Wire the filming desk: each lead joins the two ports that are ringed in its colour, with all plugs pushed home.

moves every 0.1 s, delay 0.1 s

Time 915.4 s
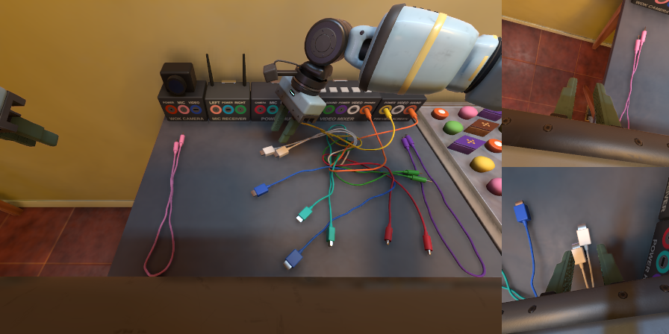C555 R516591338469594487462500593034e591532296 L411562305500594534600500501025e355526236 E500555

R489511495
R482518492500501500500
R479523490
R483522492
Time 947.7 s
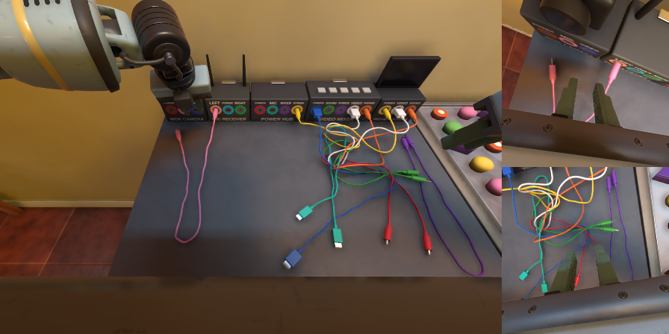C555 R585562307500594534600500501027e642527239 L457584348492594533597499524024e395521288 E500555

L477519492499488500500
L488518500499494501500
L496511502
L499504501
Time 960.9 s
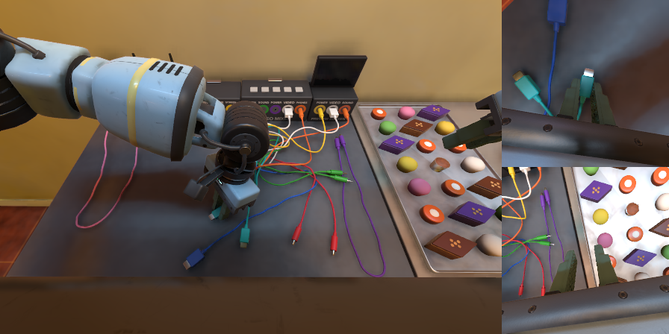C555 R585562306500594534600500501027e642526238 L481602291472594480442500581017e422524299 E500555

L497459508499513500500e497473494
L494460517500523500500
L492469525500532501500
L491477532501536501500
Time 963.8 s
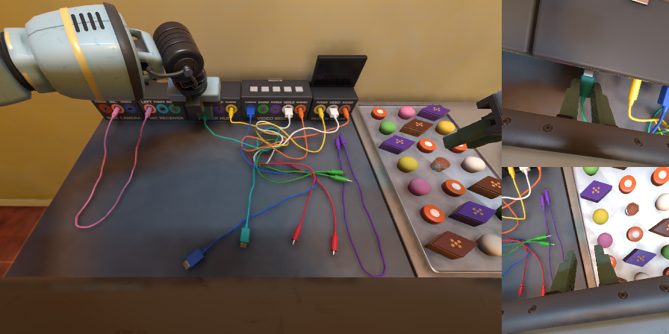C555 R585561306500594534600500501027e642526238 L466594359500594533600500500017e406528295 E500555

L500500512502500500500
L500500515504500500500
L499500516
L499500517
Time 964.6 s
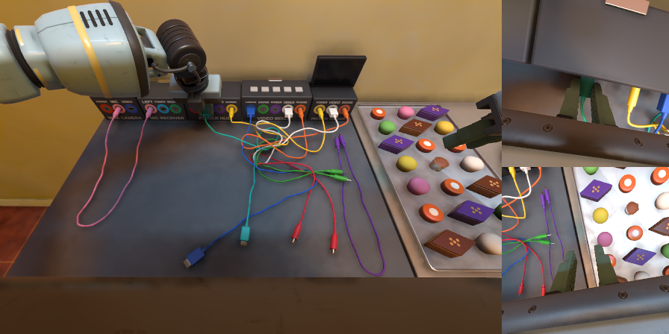C555 R585561307500594534600500501027e642526239 L466594362499594533600501500017e408528296 E500555

L500500502502499499510
L500500501501499499508
hold
L500499498
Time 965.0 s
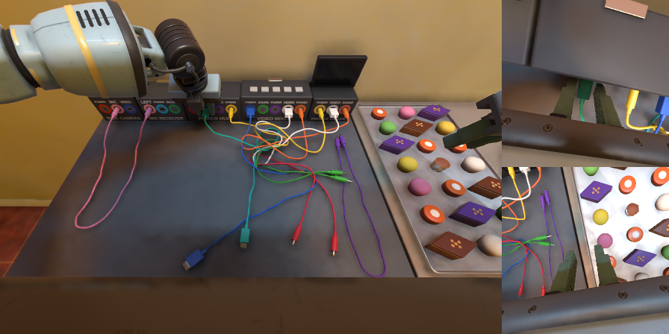C555 R585562306500594534600500501027e642526238 L466594361500594534600500500025e407528295 E500555

L500498498
L500492497
L501485493500499500505
L504477483500495500500
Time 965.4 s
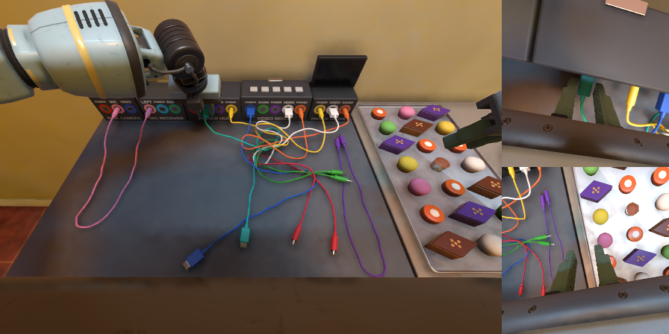C555 R585562306500594534600500501027e642526238 L466591359500594534600500501028e406526294 E500555

L508474473500490500500
L510481468500479500500
L511492467499469500500
L511499469499465500500
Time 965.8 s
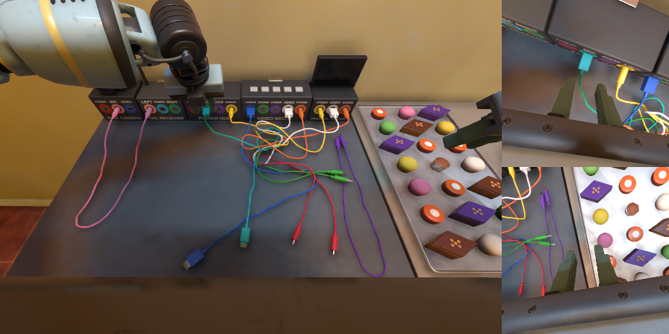C555 R585562306500594534600500501027e642526239 L470583347490594533596500530030e408520294 E500555

L510500473500464500500e522492505
L509500474500464499500e523493505
L509500473500464499500
L509501473499463500500
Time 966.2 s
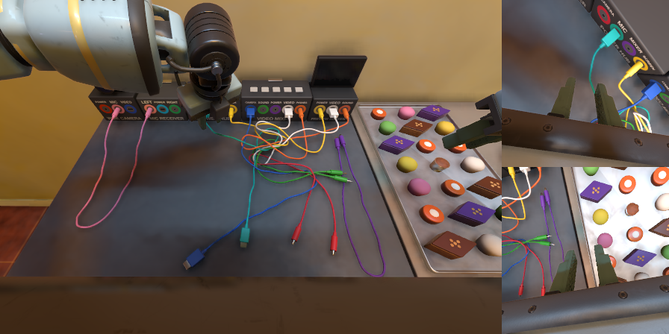C555 R585562307500594534600500501027e642526239 L474583337476594525572500569030e417518296 E500555

L509501473499463500500
L510501473500464499500
L510500473500464499500
L511500473500464500500e515500502
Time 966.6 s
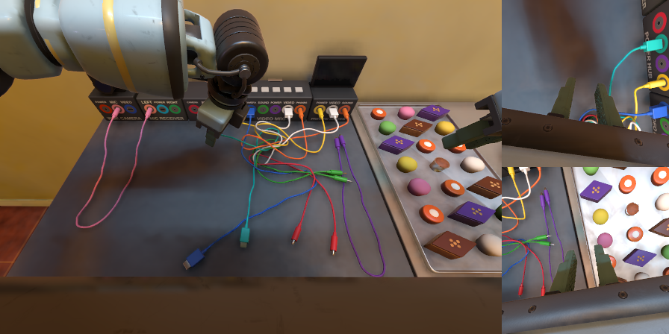C555 R585562307500594534600500501027e642526238 L478584325467594509526500597030e424518298 E500555

L511500473500464500500e511499501
L511500473500464500500e509500501
L512500473499464499500e506501501
L512500473499463499500
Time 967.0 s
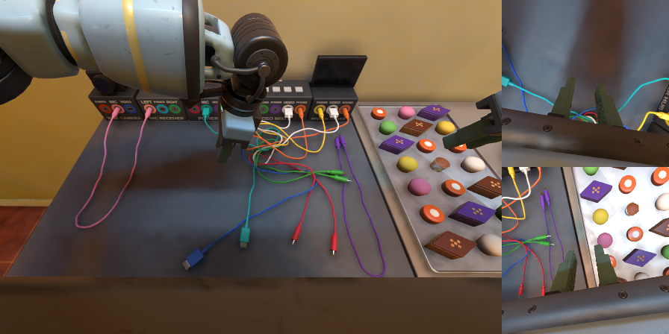C555 R585562306500594534600500501027e642526238 L483583313467594491473500596030e428518298 E500555

L512500473500463500500
L513501473500464500500
L514500473500464500500
L514500474499463500500
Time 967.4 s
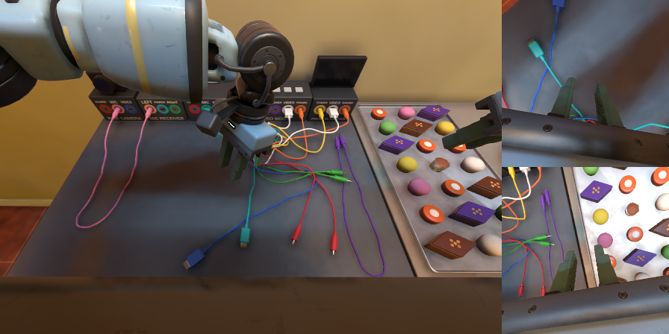C555 R585562307500594534600500501027e642526238 L488584302476594475427500569030e427519298 E500555

L514502473499464499500e493495498
L514509471500468499500e491496498
L512514470500472500500
L508517477499482500500
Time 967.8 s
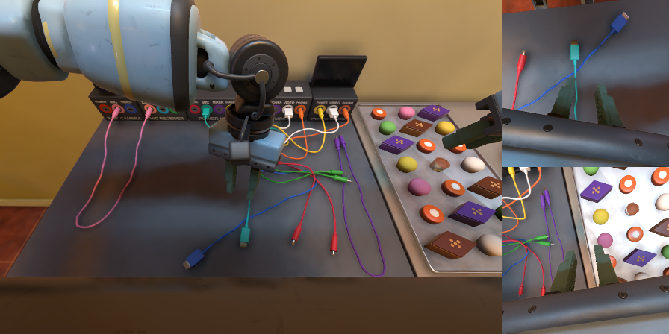C555 R585562307500594534600500501027e642526238 L494586290491594467403500525030e424518298 E500555

L504516487500491500500
L501511495
L500504498
hold
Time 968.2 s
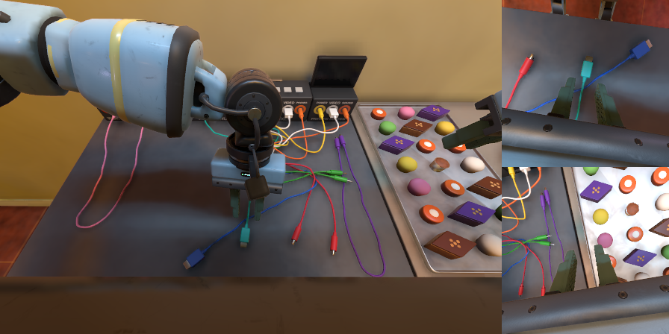C555 R585562307500594534600500501027e642526238 L496591284495594466401500513030e424520298 E500555

hold
L500507496500500500497
L500515492
L499523488499501500500
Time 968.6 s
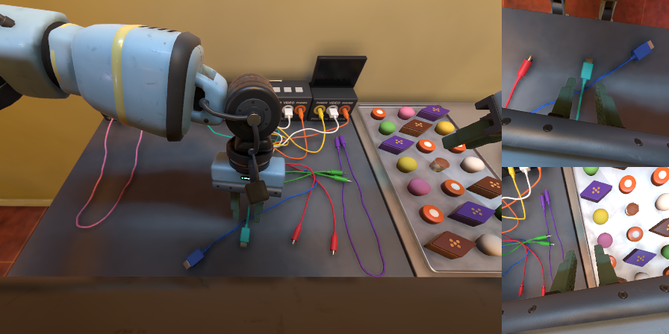C555 R585562307500594534600500501027e642526238 L496594283496594466401500513027e424521298 E500555

L498527487
L499523489
L499515493
L500507497
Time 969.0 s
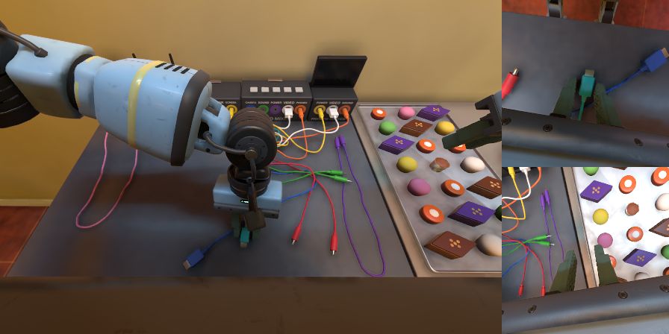C555 R585562307500594534600500501027e642526238 L495604278495594465401500514027e425526299 E500555

hold
hold
L500500501500500500473
hold
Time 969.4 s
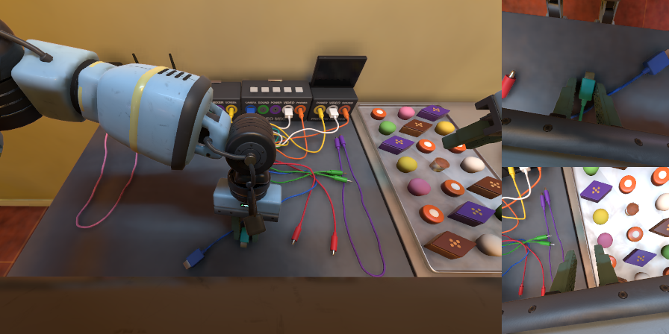C555 R585562307500594534600500501027e642526238 L495604278495594465401500514017e425526299 E500555

hold
L500500500
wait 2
L500492500
L500482500
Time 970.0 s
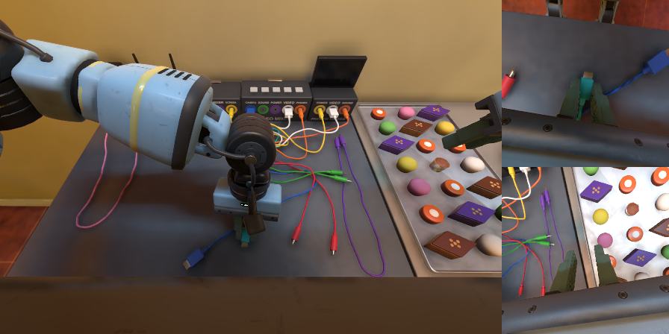C555 R585562307500594534600500501027e642526238 L495603278495594465401500513017e425526299 E500555

L499469501500503500500
L496460502500508500500
L489456509500517500500
L482460517500526500500
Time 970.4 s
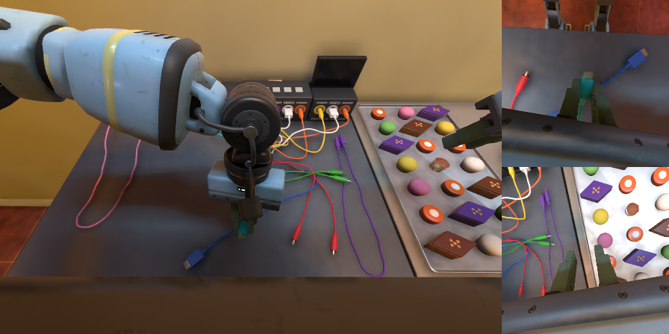C555 R585562307500594534600500501027e642526239 L493587280491594467403500526017e422518298 E500555

L477471524500531501500e495488496
L474483527500534501500e494493497
L473493529500535501500e494497498
L473498530500536500500
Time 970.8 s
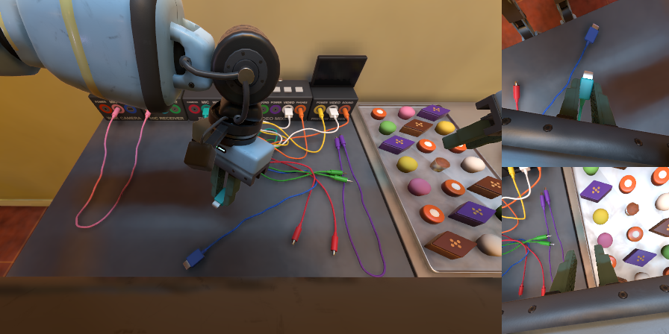C555 R585562306500594534600500501027e642526238 L482579291476594474427500568017e419514296 E500555

L473500530500536500500
L473500530501536501500
L473500531501535501500
L474500531500535500500
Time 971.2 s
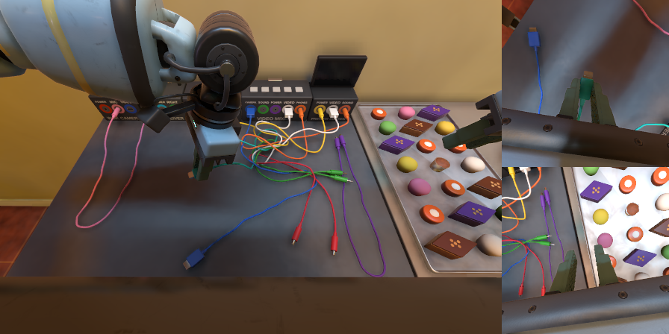C555 R585562307500594534600500501027e642526238 L471579304466594490472500596017e414516295 E500555

L474500531500536500500
L475500531501536500500e478498492
L475500531501535501500
L475499531500535501500
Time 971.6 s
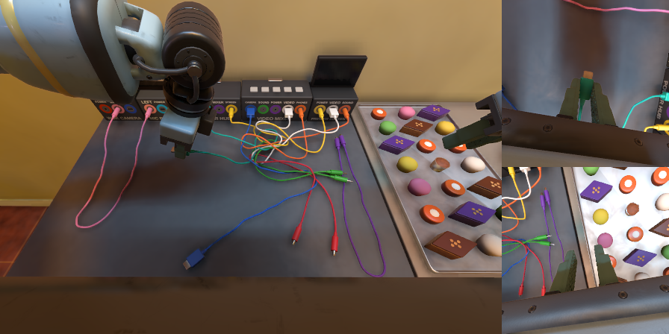C555 R585562306500594534600500501027e642526238 L458579319466594510530500595017e404516292 E500555

L476499531500536500500
L476500530500536500500
L477500530501536501500
L477500530501536501500
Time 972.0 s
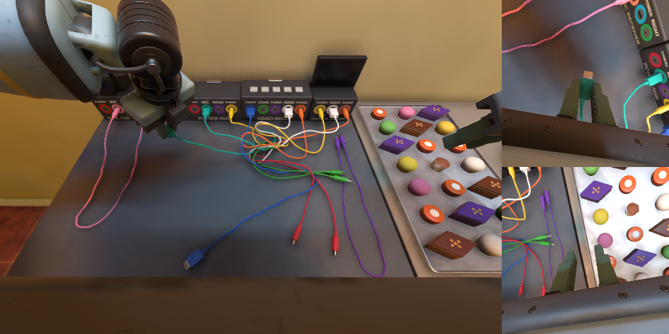C555 R585562306500594534600500501027e642526238 L450579330475594524569500572017e393519286 E500555

L477500530500536501500e473504483
L477502530500535500500e476506484
L478508533500535500500e480511487
L479517535500533501500e486514492
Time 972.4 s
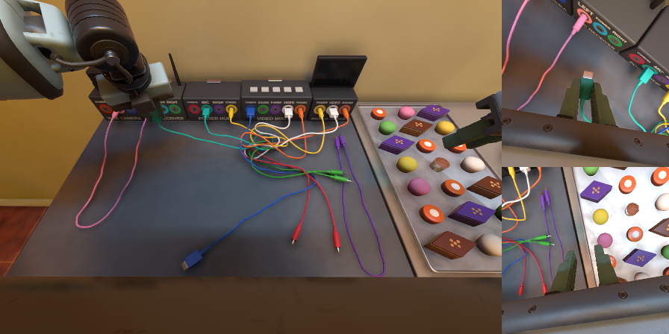C555 R585562307500594534600500501027e642526239 L440580344491594533596500528017e383522280 E500555

L483526533500525501500
L489529529501517500500
L495528520500509500500
L498520512
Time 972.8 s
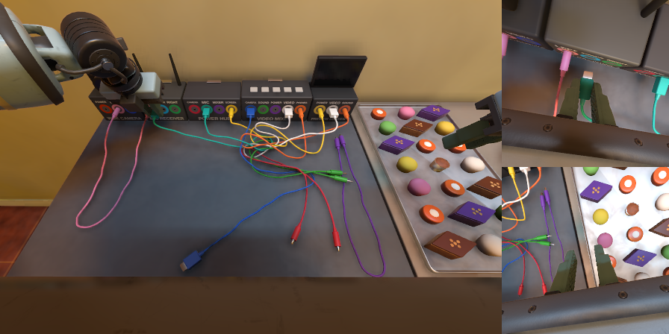C555 R585562307500594534600500501027e642526238 L434592356500594535600500501017e382529281 E500555

L500510505500501501500
hold
hold
L500500500
hold
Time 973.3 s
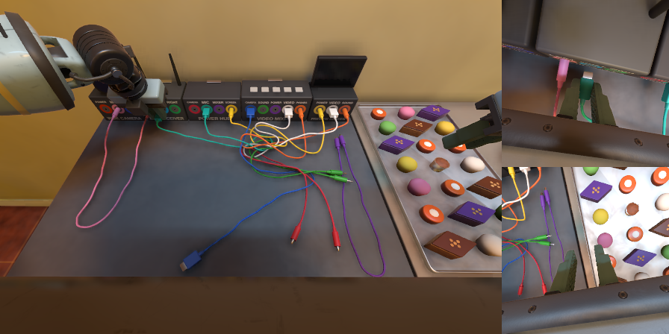C555 R585562307500594534600500501027e642526238 L434594357500594535600500500017e383530282 E500555

L500500502
L501500504
L501500506501500499500
L500500506
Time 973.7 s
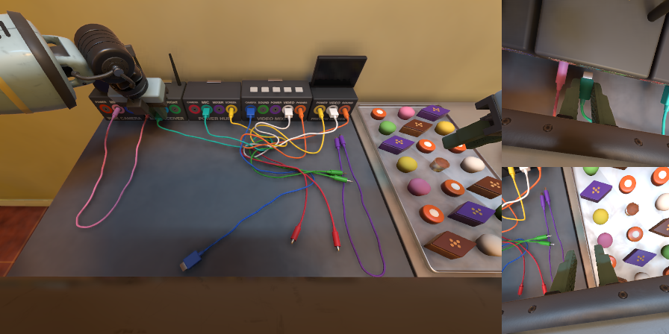C555 R585562307500594534600500501027e642526238 L435594359500594535600500500017e384531282 E500555

L499500508
L500500510
L500499511501500501500
L500499512503500500500
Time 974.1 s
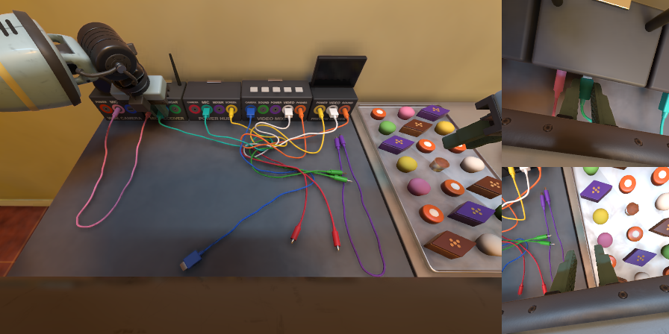C555 R585562307500594534600500501027e642526239 L435595362500594535600500500017e386531284 E500555

L500499511503500500500
L499499512
hold
hold
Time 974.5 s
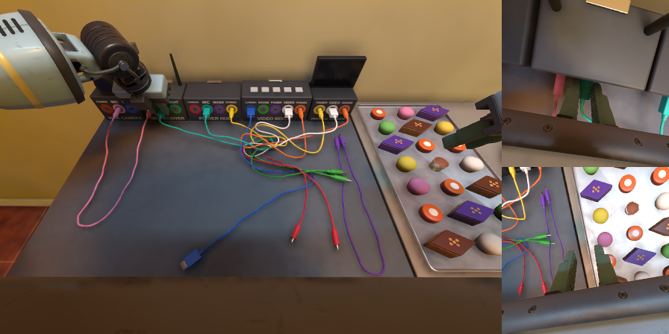C555 R585562307500594534600500501027e642527239 L435595363500594534600500499017e386531285 E500555

hold
R493506505500502500497 L500499506503499500500
R486511508500506500500 L500499502502499500510
R479516511499516500500 L500499501501499499508
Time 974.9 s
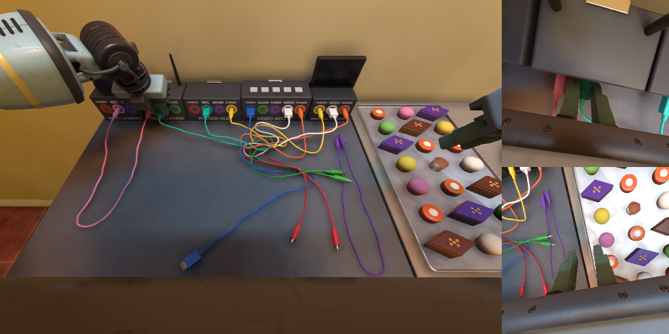C555 R582564308501594534600500497024e641525242 L435594362500594534600501500021e386531284 E500555

R476519511499526500500 L500499499
R475519510500533500500 L500493495501500500500
R476519509501536500500e472483546 L499483491
R477518508500538500500 L495472482
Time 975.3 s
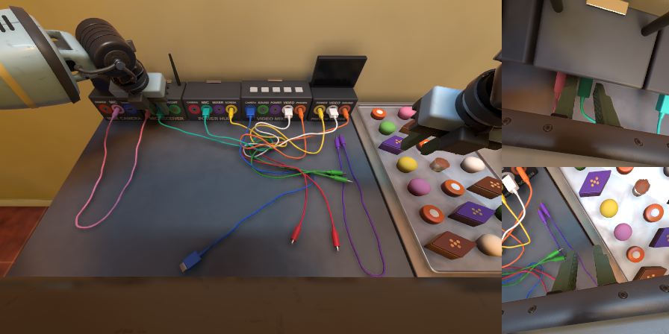C555 R572572312516594530589499454024e631519260 L435591360500594535600500500025e384530283 E500555

R477518508500538500500 L490466470
R475518508500538501500 L483468458e470485469
R475518508500538501500 L477473450e466489462
R475518507500538500500 L475477447e466495458
